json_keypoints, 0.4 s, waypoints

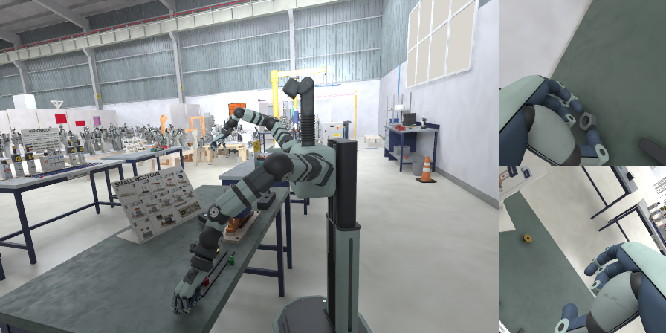R 509 -408 314, 0 0 -100, 98 -20 0, 26, tips 13 13 91, 13 66 91, 5 37 62, -8 34 55. L 539 560 2, 1 0 -100, -63 -78 0, 16, tips 14 -20 90, 14 -60 91, 6 -37 62, -9 -34 55. Base. Camera 359 1199 518, -2 -98 -19, -100 4 -6
{"right": {"points": [508.8, -407.3, 434.4, 486.8, -403.1, 314.3, 531.6, -412.2, 314.5], "thumb": [13.1, 12.8, 90.6], "index": [13.2, 65.8, 91.1], "middle": [5.2, 36.6, 62.1], "ring": [-8.4, 33.8, 55.5]}, "left": {"points": [537.7, 560.2, 121.8, 527.7, 545.9, 1.7, 550.2, 573.8, 1.8], "thumb": [14.2, -19.6, 90.5], "index": [14.0, -59.5, 91.3], "middle": [5.6, -36.5, 62.4], "ring": [-8.6, -33.7, 55.2]}, "base": [0.0, 0.0, 0.000]}

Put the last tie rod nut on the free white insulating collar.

{"right": {"points": [509.1, -407.5, 434.2, 487.1, -403.2, 314.1, 532.1, -412.3, 314.3], "thumb": [12.7, 12.5, 90.6], "index": [13.1, 65.8, 91.0], "middle": [5.2, 37.0, 62.0], "ring": [-8.4, 33.8, 55.6]}, "left": {"points": [538.5, 560.1, 118.5, 531.1, 549.1, -1.5, 548.3, 570.3, -1.4], "thumb": [14.2, -24.3, 90.4], "index": [14.4, -51.0, 91.4], "middle": [5.6, -36.5, 62.5], "ring": [-8.6, -33.7, 55.3]}}
